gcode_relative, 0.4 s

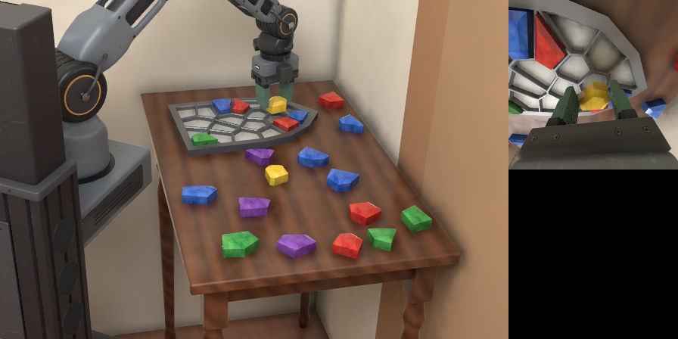R 541 -230 840, 0 -1 -100, 81 -58 1, 51. Base. Camera -1126 -833 1680, 81 31 -50, 38 -93 3

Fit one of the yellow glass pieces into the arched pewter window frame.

G91 G1 X-0.1 Y-0.1 Z-1.5 A0.0 B0.0 C0.0 S43.2
